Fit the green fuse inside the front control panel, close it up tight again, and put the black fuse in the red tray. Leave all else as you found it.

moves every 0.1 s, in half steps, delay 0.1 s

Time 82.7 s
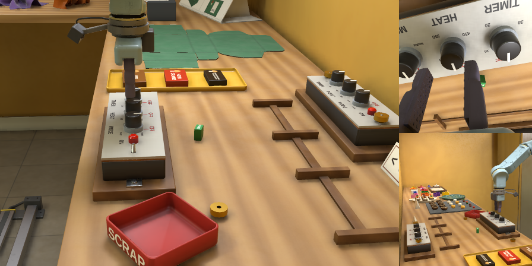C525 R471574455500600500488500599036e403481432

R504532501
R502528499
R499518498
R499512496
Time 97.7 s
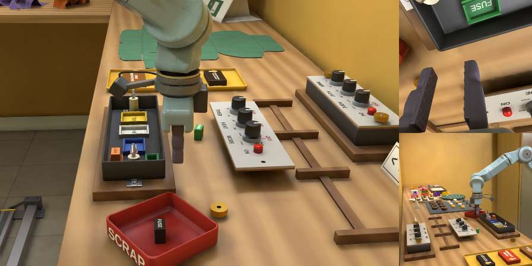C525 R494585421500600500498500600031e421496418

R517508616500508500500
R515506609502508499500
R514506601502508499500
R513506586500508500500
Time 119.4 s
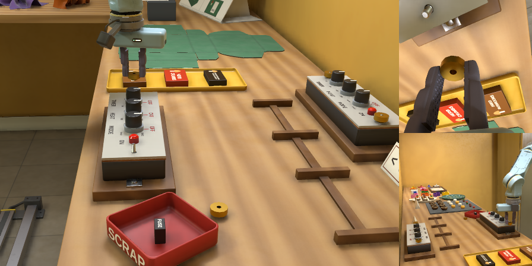C525 R465578489500600500400500499023e412488441

R507492443498404501500
R509498451500404500500
R509500463500404500500
R510500472500400500500
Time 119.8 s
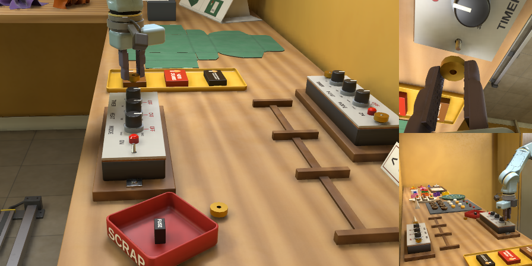C525 R466576478500600500426500433023e412488429

R509500482500414500500
R506502492500452500500
hold
hold
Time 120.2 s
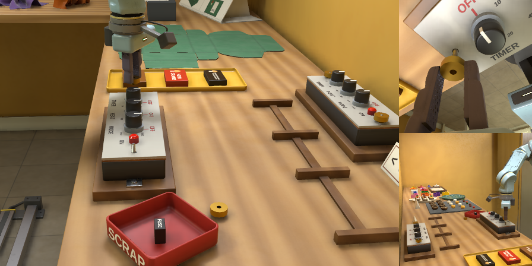C525 R468577475500600500467500406023e415489423

R500498500500500500500
hold
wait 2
R498508501
R498516501499500498500
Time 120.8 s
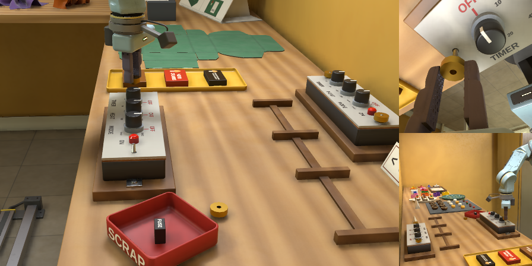C525 R468576475500600500467500406023e415489423

R500516500
R500514500
R500512500
R500514500
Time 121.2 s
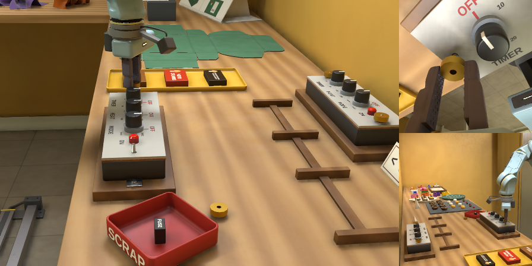C525 R468579475501600500467500406023e415490423

R500510500
R500506500
hold
hold
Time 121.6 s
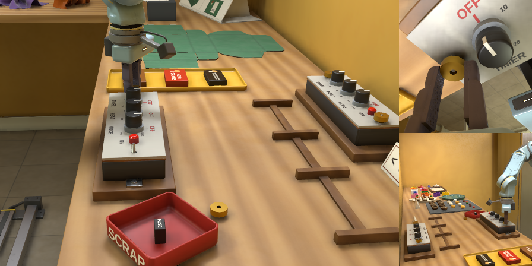C525 R467582475501600500467500406023e416491423

R496502501500542500500
R493502504500586500500
R494502506500604500500
R494502508500606500500
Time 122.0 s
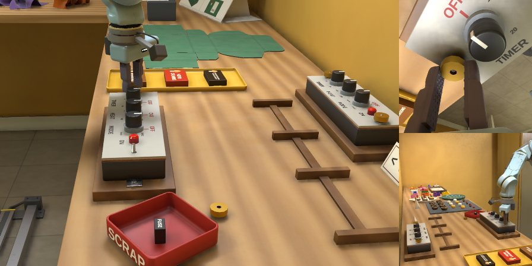C525 R467582475501600500439500421023e415489426

R495502510500608500500
R497502509500608500500
R499502511500608500500
R501502510500610500500e494498527
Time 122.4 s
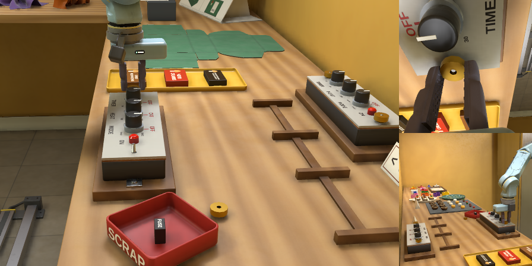C525 R466582477500600499401500489023e412487433

R503502510501612502500
R505502509503612501500
R507502508500614500500
R508502506501616502500
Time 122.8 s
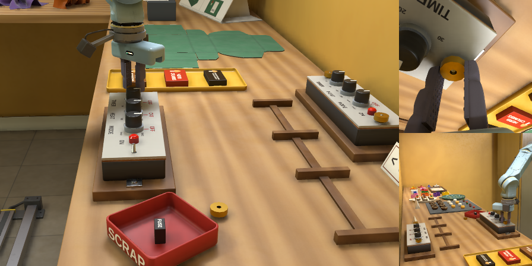C525 R467582480500600499425500566023e410487439

R509502503501618502500
R511502501501618502500
R510502499501618502500
R510502497503616501500
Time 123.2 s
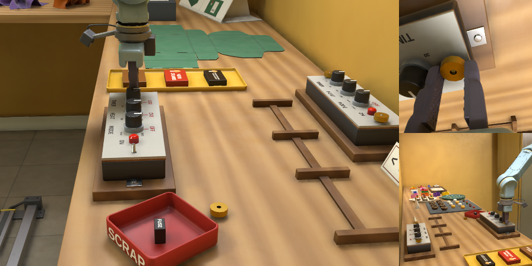C525 R469582480500600500504500600023e408487447

R509502495503620501500
R508502493501618502500
R506502492500618500500
R503502491500616500500
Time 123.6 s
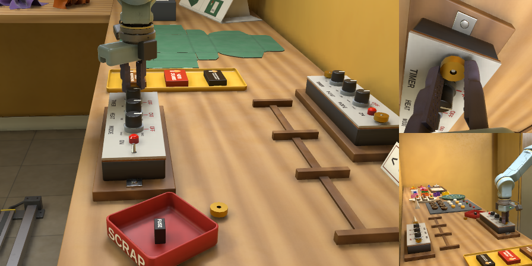C525 R471582479499600500581500559023e407487453

R501502489503618501500
R499502490503618501500
R497502490501618502500
R495502491501616502500
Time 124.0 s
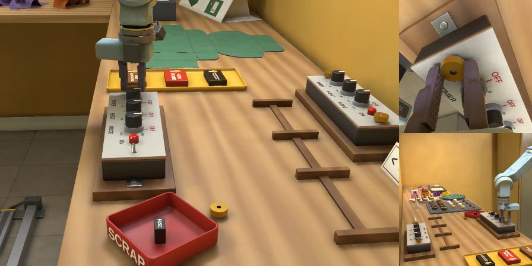C525 R471582476500600501597500474023e404487459

R493502492500606500500
R496502495500566500500
hold
hold
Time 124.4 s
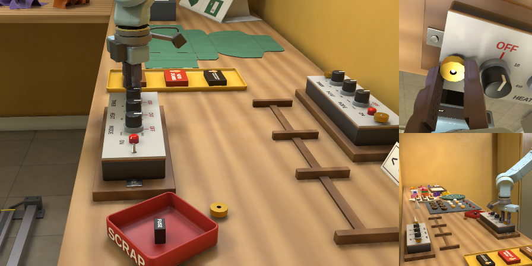C525 R470582475501600500556500417023e400488465

R502500499500500500510
R503500497500498500508
R505500496500490500500e506498487
R507494502500450500500
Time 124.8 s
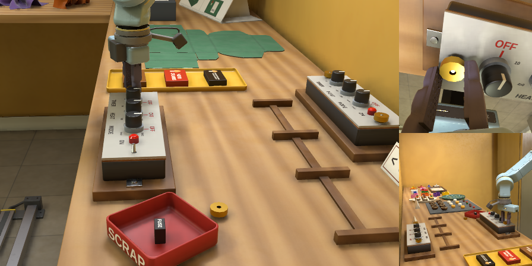C525 R470582474501600500555500416029e400488465

R509488508499406498500
R508490512499386498500
R506494517497382499500
R504498518497382499500
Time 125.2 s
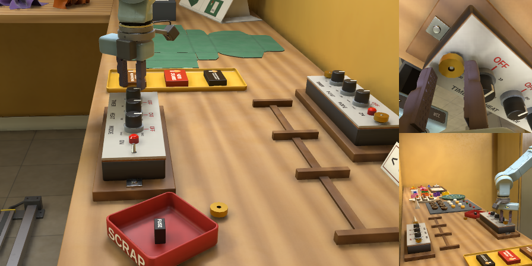C525 R472580476501600501592499462031e403487460

R499498517498380501500
R496498514500384500500
R492500513499384498500
R489500510499384498500
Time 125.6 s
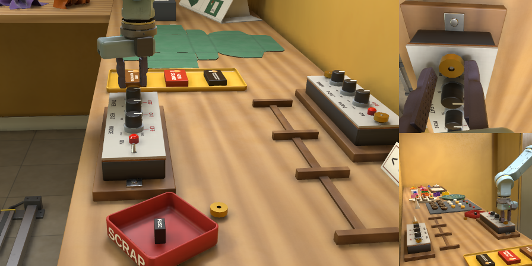C525 R472580479500600500588500548031e405487454

R489500510498382501500
R487500506498384501500
R484502503499382498500
R484500497499384498500
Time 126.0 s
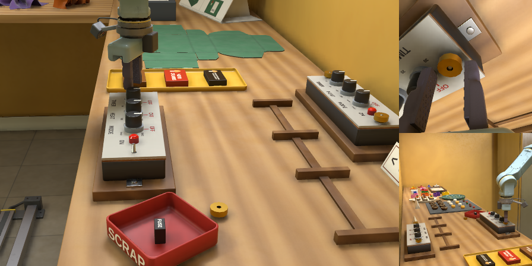C525 R469580481500600500518500598031e407486448

R486500496500388500500e507498464
R487500494498388501500e509500463
R488500489497388499500
R491500490500392500500
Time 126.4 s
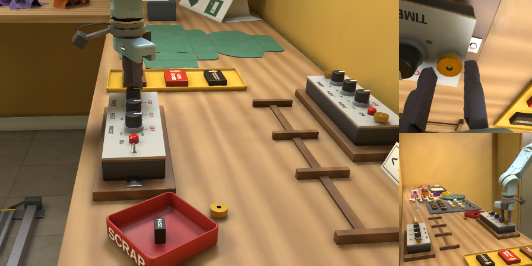C525 R466580480500600500436500577031e408485441

R494500487500390500500
R498500486500392500500
R500500487500394500500
R504502486500394500500
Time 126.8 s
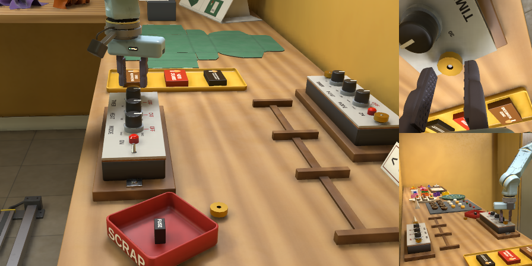C525 R465580478500600500400500506031e410486434

R506500485500392500500
R508500485500392500500
R511506488500392500500
R510510492500400500500
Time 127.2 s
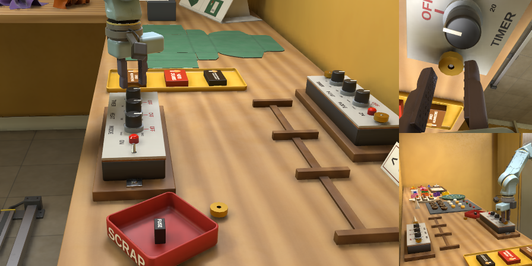C525 R466580475500600500427500432031e413488427

R507510496500438500500
R503506497500478500500
R500504500500496500500
hold
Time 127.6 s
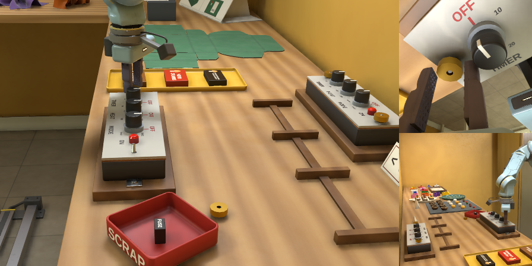C525 R467581474500600500467500406031e416491423

hold
hold
R501500504500500500488
R502498506500508500500
R498500507500544500500
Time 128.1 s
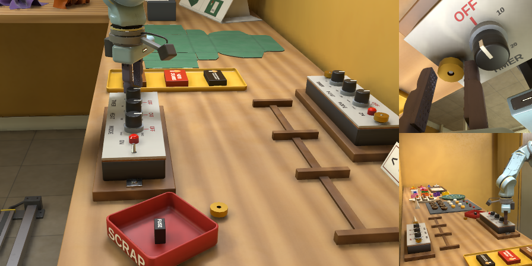C525 R468582474500600500467500406029e416491423

R494500506500582500500e489490518
R492500509500602500500e487486523
R492500509500606500500e484486528
R495500510500608500490
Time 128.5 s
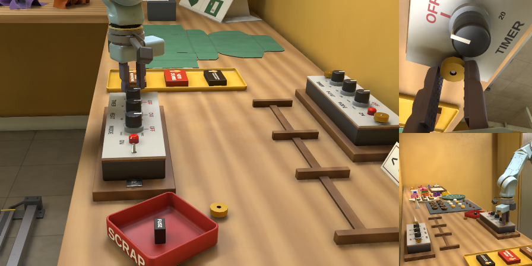C525 R466582476500600500419500442024e415489427

R497500511500608500500
R499500511500606500500
R502500512500608500500
R504500511500612500500
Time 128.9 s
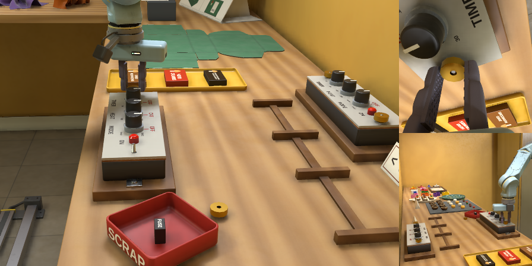C525 R466582478500600500402500520024e411487434

R506500511500612500500
R507498508500612500500
R508498506500612500500
R510498505500612500500
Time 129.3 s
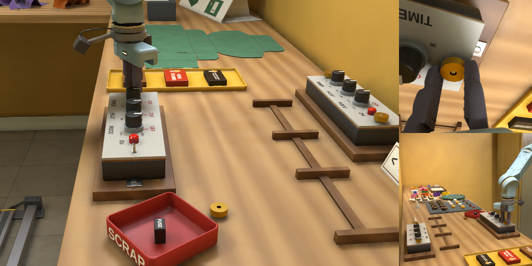C525 R467582480500600500450500587024e409486442

R511498503502616499500
R511498501502614499500
R511498496501618502500
R511498494501618502500
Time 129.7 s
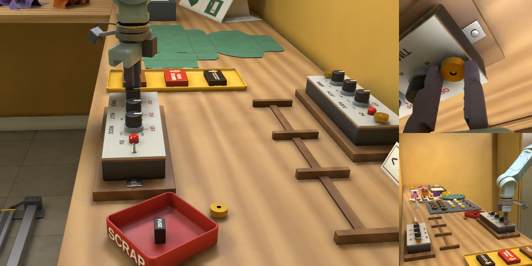C525 R470582480500600500534500594024e407486449

R508498491500620500500
R507498489500618500500
R504498488501618502500
R503498489501618502500e490502522
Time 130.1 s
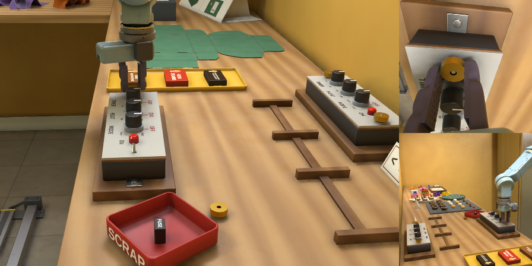C525 R472582478500600500595500532024e406487455

R498500488500618500500e488500523
R496500489500618500500
R494500489501618502500
R493500492501610502500
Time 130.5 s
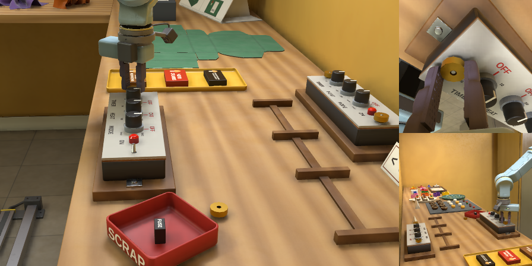C525 R471582476500600500585500447024e403487461

R494498496500570500500
R497498499500524500500
hold
hold
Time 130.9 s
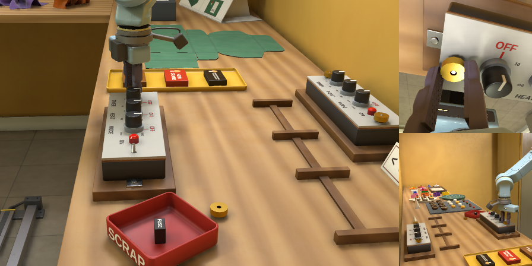C525 R470582475500600500555500417024e401488466

R500498500502500499500
R500498500502500499510
R501498497500500500507
R505498496500492500500
R506494500500450500500
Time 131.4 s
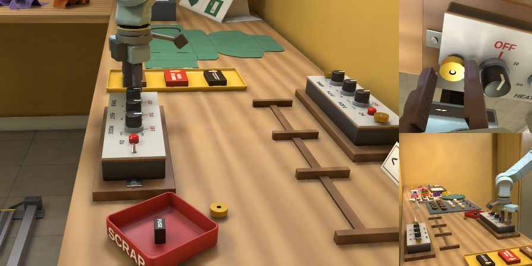C525 R471581474500600500556499417031e401488465

R509490508500406500500
R509490514500386500500
R506496517500382500500
R501498516500382500500
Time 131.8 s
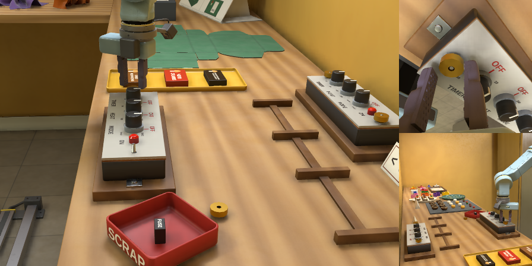C525 R472580476500600500596500471031e403487461

R499498515499382498500
R496500514499380498500
R492500513500382500500
R489500512500384500500
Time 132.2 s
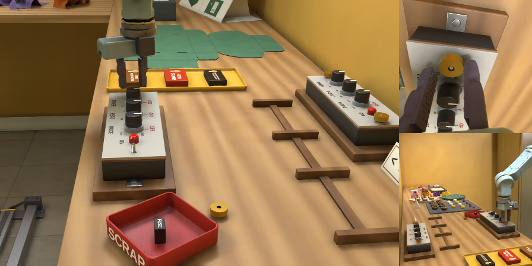C525 R472580480500600500582500557031e405487455

R488500508499382498500
R487500504499382498500
R484500503498382501500
R485500499498386501500e508498466
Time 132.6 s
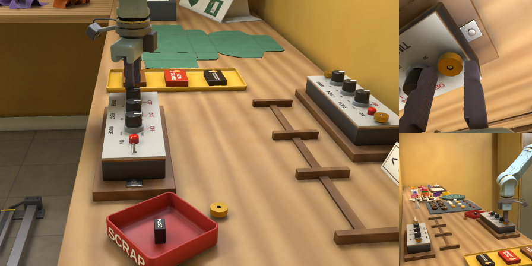C525 R469580481500600500507500600031e407486449

R486500496500386500500e507498462
R487500492500386500500e505498465
R487502492500388500500e506498467
R492500490500392500500
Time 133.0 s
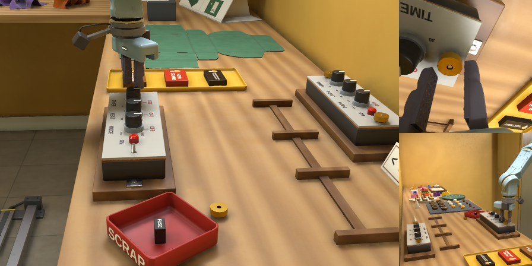C525 R466580480500600500428500570031e408485441

R494500487500394500500
R496502487500394500500
R499500485500394500500
R504500486500394500500
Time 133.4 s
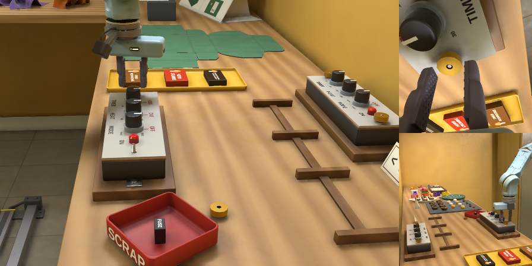C525 R465580478500600500400500496031e410486434

R506500485500392500500
R508502485500392500500
R511506488500392500500
R510508492500400500500
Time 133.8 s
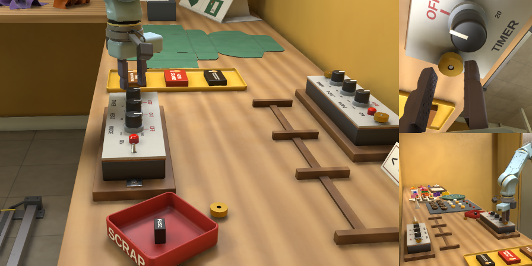C525 R466580475500600500435500424031e413488427

R507510496500438500500
R504508499
hold
hold
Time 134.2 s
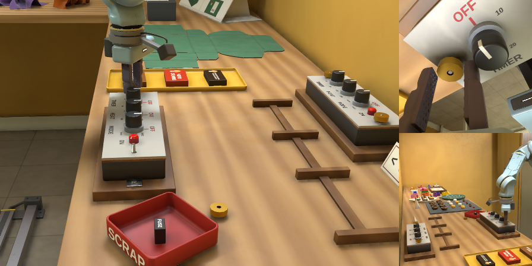C525 R468582474500600500467500406031e416490424

hold
R501500502500500500488
R502500506500508500500
R498500507500544500500
R492500507502584499500
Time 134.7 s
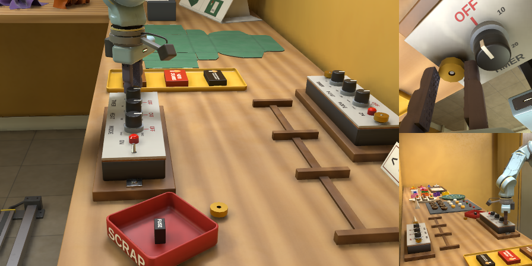C525 R468582474500600500465500406025e416491424

R492500509502604499500e485488524
R493500511500608500500e485488526
R495500510500606500490
R497500511500608500500
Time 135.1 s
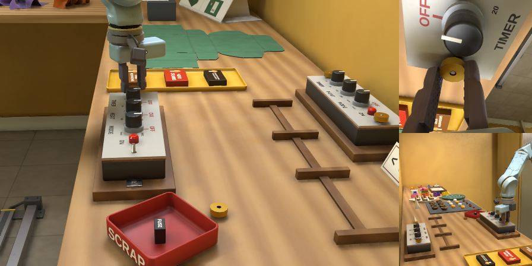C525 R466582476500600500412500452025e413488429

R500498513500608500500
R502498512500610500500
R504498511500612500500
R508498510500612500500
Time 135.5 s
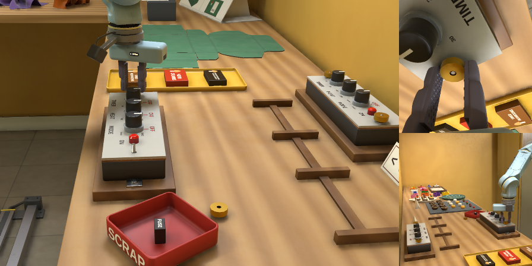C525 R466582478500600500405500532024e410486437

R509498508500610500500
R510498505500610500500
R510498505502612499500
R511498503503616501500
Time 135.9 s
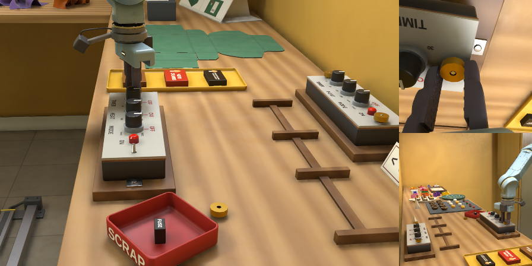C525 R468582480500600500461501592024e408486444

R512498498503616501500
R511498496501620502500
R510498492500620500500
R508498491500618500500
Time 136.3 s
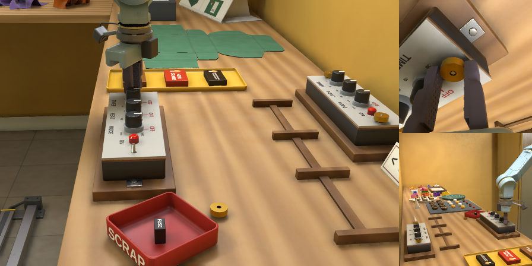C525 R470582480500600500547500588024e407487451

R507498489500618500500
R504498488501618502500
R500498487501616502500
R498498488501616502500e488502523
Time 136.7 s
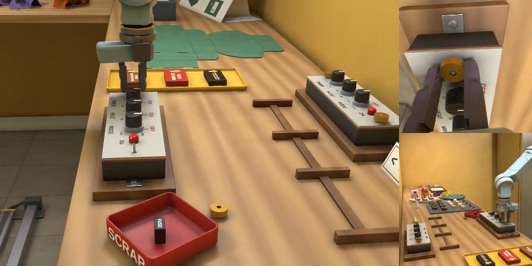C525 R472582478500600500598500519024e405487458

R496498489501616502500e488502523
R492500490501620502500
R493500492501608502500
R494498496501564502500
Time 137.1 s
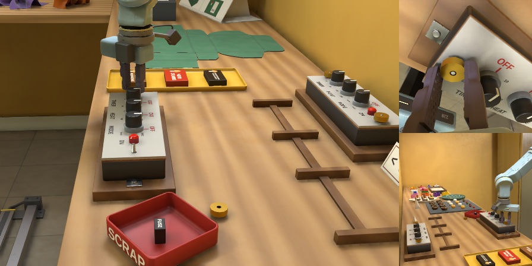C525 R471582475500600500576499436024e402488464

hold
hold
hold
hold
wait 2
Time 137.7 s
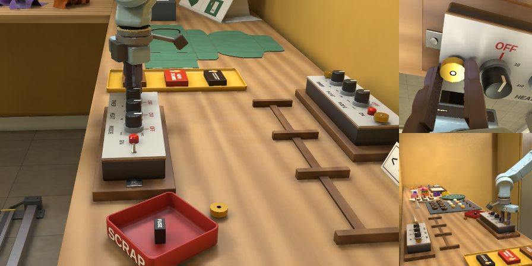C525 R470582475500600499556499417024e401488466

hold
R501496497502500499510
R503494497502492499506
R506492500501452502500
R509492508500406500500
R508492512500386500500
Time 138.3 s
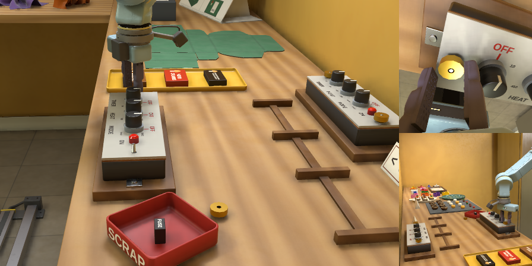C525 R471581475500600500568500426031e401488464

R506492517500382500500
R502498518500382500500
R499500515499382498500
R496500514499382498500
